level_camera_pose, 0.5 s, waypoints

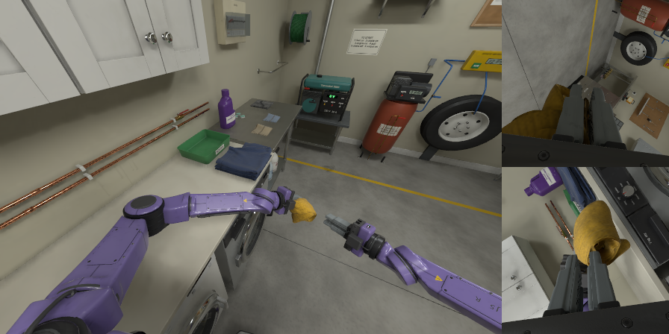R 276 520 329, -61 21 77, -13 93 -36, 12. L 191 552 444, 74 51 44, 30 -83 47, 11. Base. Head 11 40. Camera 674, 0 64 76, 100 0 0
R569630332439521577487593464012 L548638361574551544530417547011 B500500500 E500500

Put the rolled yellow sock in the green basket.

L548638361574551544530417547006 B500500479
